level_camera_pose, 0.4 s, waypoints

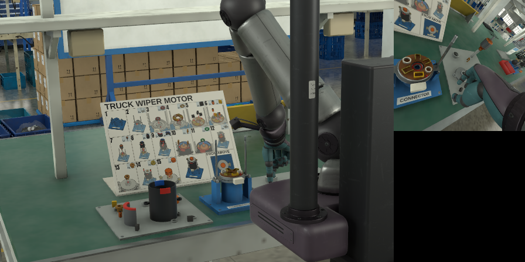R 193 577 1769, -3 100 3, 31 -2 95, 14, tips 15 26 125, 15 68 126, 6 44 74, -10 40 66, -21 39 60. Base. Camera 662, -1 24 97, 100 3 0
R548644692497600503531498595014t500500500i500500500m500500500r500500500l500500500 B500500500

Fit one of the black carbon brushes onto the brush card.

R563654698501600502534498594014m500499499l501500499
